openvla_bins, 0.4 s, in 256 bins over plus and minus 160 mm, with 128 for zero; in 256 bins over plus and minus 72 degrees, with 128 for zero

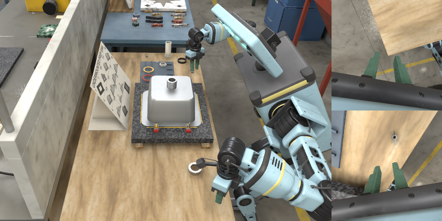R 172 -253 1906, 1 81 59, 78 -38 50, 26. L 185 283 1062, -4 77 64, 50 -54 68, 31. Base. Camera 1076, 3 -77 -63

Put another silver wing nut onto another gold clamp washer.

130 119 169 128 131 131 60 128 128 128 128 128 128 72 128 128 128
